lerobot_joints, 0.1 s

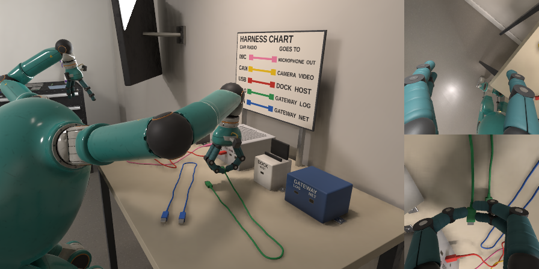R joints 112 114 -70 108 -69 98 46, 413 -447 45, -7 3 -100, -92 39 8, 9, tips 0 -15 129, 12 10 130, -12 13 130. L joints 141 125 -65 126 -67 111 -35, 340 419 165, 24 9 -97, 33 -94 0, 126, tips 0 75 145, 12 -74 147, -12 -74 147. Torso joints 305. Base. Camera -184 -991 432, 65 69 -31, 73 -68 0
{"right_j1.pos": 112.1, "right_j2.pos": 113.7, "right_j3.pos": -69.8, "right_j4.pos": 107.9, "right_j5.pos": -68.9, "right_j6.pos": 97.9, "right_j7.pos": 46.1, "right_grip.pos": 7, "right_thumb_x.pos": 0.0, "right_thumb_y.pos": -14.8, "right_thumb_z.pos": 129.1, "right_index_x.pos": 11.5, "right_index_y.pos": 9.9, "right_index_z.pos": 129.7, "right_middle_x.pos": -11.5, "right_middle_y.pos": 12.6, "right_middle_z.pos": 130.2, "left_j1.pos": 140.6, "left_j2.pos": 125.2, "left_j3.pos": -65.4, "left_j4.pos": 125.8, "left_j5.pos": -66.6, "left_j6.pos": 110.8, "left_j7.pos": -35.1, "left_grip.pos": 100, "left_thumb_x.pos": 0.0, "left_thumb_y.pos": 75.1, "left_thumb_z.pos": 145.4, "left_index_x.pos": 11.5, "left_index_y.pos": -74.1, "left_index_z.pos": 146.5, "left_middle_x.pos": -11.5, "left_middle_y.pos": -74.1, "left_middle_z.pos": 146.5, "t1.pos": 305.3, "forward.pos": 0.0, "left.pos": 0.0, "turn_left.pos": 0.0}

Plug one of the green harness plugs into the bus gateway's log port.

{"right_j1.pos": 112.1, "right_j2.pos": 114.0, "right_j3.pos": -69.6, "right_j4.pos": 107.1, "right_j5.pos": -68.8, "right_j6.pos": 98.5, "right_j7.pos": 45.9, "right_grip.pos": 0, "right_thumb_x.pos": 0.0, "right_thumb_y.pos": -8.3, "right_thumb_z.pos": 125.6, "right_index_x.pos": 11.5, "right_index_y.pos": 7.3, "right_index_z.pos": 128.4, "right_middle_x.pos": -11.5, "right_middle_y.pos": 6.0, "right_middle_z.pos": 127.5, "left_j1.pos": 140.6, "left_j2.pos": 125.2, "left_j3.pos": -65.4, "left_j4.pos": 125.8, "left_j5.pos": -66.6, "left_j6.pos": 110.8, "left_j7.pos": -35.1, "left_grip.pos": 100, "left_thumb_x.pos": 0.0, "left_thumb_y.pos": 75.2, "left_thumb_z.pos": 145.4, "left_index_x.pos": 11.5, "left_index_y.pos": -74.1, "left_index_z.pos": 146.5, "left_middle_x.pos": -11.5, "left_middle_y.pos": -74.1, "left_middle_z.pos": 146.5, "t1.pos": 305.3, "forward.pos": 0.0, "left.pos": 0.0, "turn_left.pos": 0.0}
